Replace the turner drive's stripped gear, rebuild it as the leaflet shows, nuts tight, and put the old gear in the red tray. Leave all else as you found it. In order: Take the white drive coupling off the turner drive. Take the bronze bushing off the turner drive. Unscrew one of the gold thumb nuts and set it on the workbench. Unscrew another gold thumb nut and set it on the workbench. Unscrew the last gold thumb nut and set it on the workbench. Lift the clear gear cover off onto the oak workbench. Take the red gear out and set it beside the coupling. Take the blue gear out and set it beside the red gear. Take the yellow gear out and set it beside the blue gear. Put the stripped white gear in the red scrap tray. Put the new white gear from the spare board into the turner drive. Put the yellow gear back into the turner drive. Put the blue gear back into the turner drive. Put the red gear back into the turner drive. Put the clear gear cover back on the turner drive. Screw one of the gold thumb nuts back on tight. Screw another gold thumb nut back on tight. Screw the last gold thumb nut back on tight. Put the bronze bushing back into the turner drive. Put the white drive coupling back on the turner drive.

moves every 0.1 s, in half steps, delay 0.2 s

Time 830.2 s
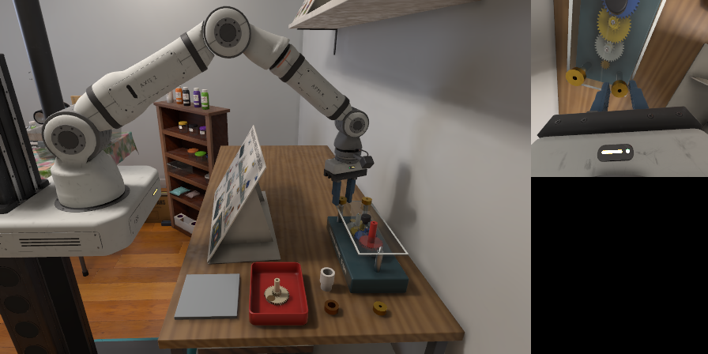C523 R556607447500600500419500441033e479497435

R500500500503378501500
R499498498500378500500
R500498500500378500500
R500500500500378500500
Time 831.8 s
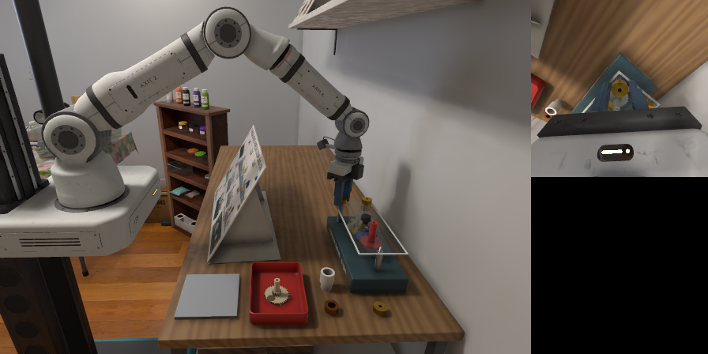C523 R556607447500600500551500586033e479497435

R500500500500472500500
hold
hold
R498498501500502500467
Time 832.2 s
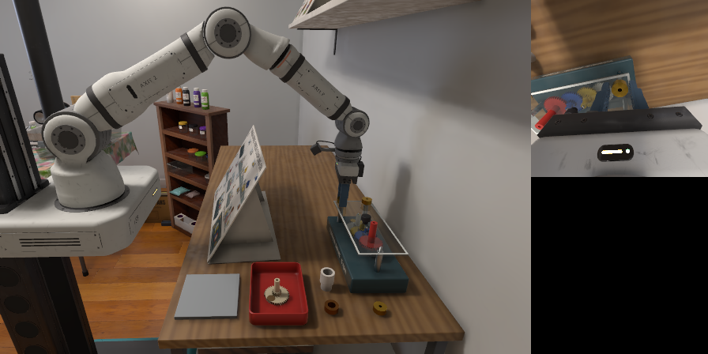C523 R556607447500600500510500599033e479498435

hold
R500500500500504500500
R500500500500512500500
R499500498500550500500
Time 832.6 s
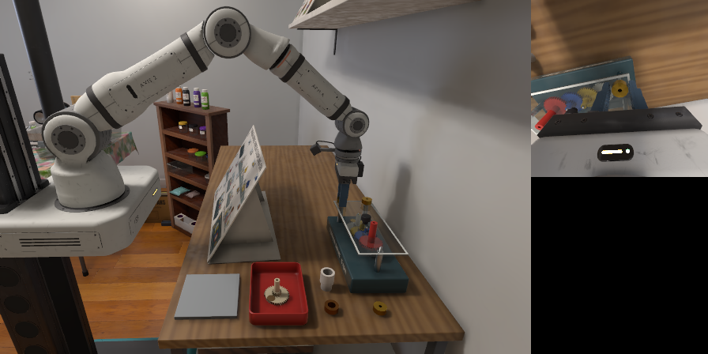C523 R556607447500600500511500599027e479497435

R499500498500590500500
R499500498498614501500
R499500498498620501500
R499500498498622501500
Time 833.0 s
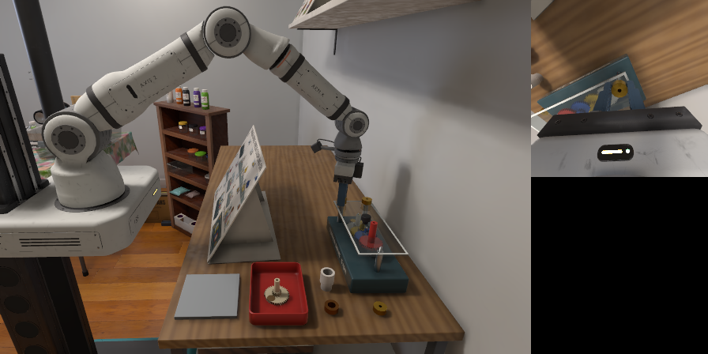C523 R556607447500600500553500585026e479497435

R499500498498622501500
R499500498498622501500
R499500498499622503500
R499500498499622503500
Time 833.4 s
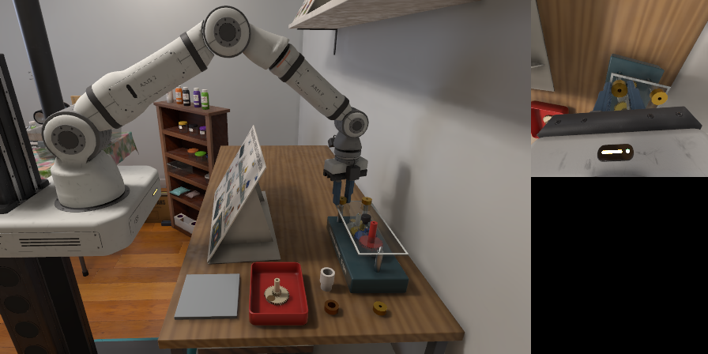C523 R556607447501600501599499513026e479497435

R499500498499622503500
R499500498499622503500
R499500498499622503500
R499500498499622503500
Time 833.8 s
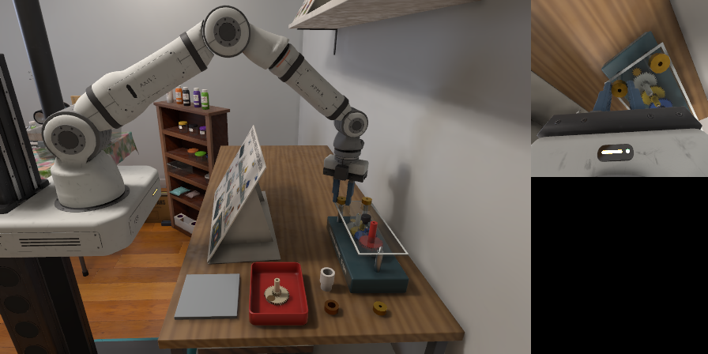C523 R556607447501600500573499432026e479497435

R499500498499622503500
R499500498501622502500
R499500498501624502500
R499500498501624502500
